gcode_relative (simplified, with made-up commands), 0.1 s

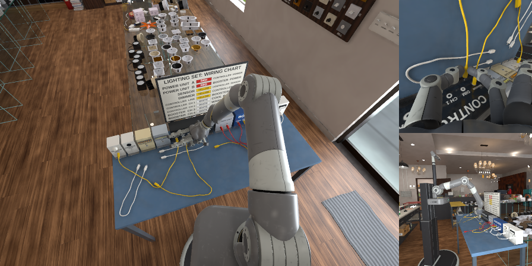R 581 285 58, -18 54 -82, -34 75 56, 5, tips 0 -14 175, 30 122 159, 0 14 177, -30 126 156. Base. Head 5 54. Camera 13 163 969, 58 5 -81, 9 -100 0

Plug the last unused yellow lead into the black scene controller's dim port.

G91 G1 X8.7 Y3.0 Z-1.8 A0.1 B0.2 C0.5 S0.0
